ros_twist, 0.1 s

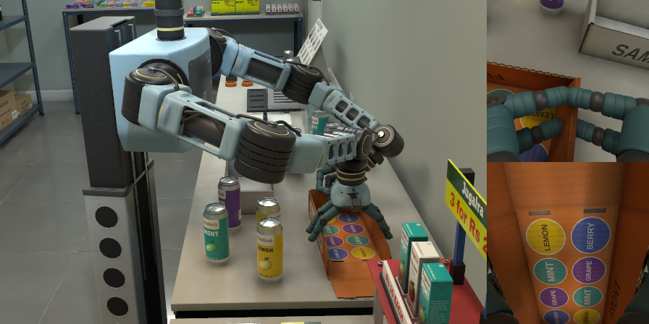R 458 -92 40, 1 0 -100, -98 -18 -1, 112, tips 19 -83 120, 19 85 120, -19 86 119, -19 -85 120. L 375 84 50, -74 -17 -65, -33 93 14, 0, tips 19 5 104, 19 -5 106, -19 -12 106, -19 11 104. Base. Camera 468 -1331 699, -18 91 -36, 98 18 -3

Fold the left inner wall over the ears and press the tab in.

right_twist: {linear: {x: 0.000, y: 0.000, z: 0.000}, angular: {x: 0.00, y: 0.00, z: 0.00}}
right_gripper: {position: 0.111}
right_thumb: {thumb_x: 0.000, thumb_y: 0.000, thumb_z: 0.000}
right_index: {index_x: 0.000, index_y: 0.000, index_z: 0.000}
right_middle: {middle_x: 0.000, middle_y: 0.000, middle_z: 0.000}
right_ring: {ring_x: 0.000, ring_y: 0.000, ring_z: 0.000}
left_twist: {linear: {x: 0.000, y: 0.000, z: 0.000}, angular: {x: 0.00, y: 0.00, z: 0.00}}
left_gripper: {position: 0.000}
left_thumb: {thumb_x: 0.000, thumb_y: 0.000, thumb_z: 0.000}
left_index: {index_x: 0.000, index_y: 0.000, index_z: 0.000}
left_middle: {middle_x: 0.000, middle_y: 0.000, middle_z: 0.000}
left_ring: {ring_x: 0.000, ring_y: 0.000, ring_z: 0.000}
cmd_vel: {linear: {x: 0.000, y: 0.000}, angular: {z: 0.00}}
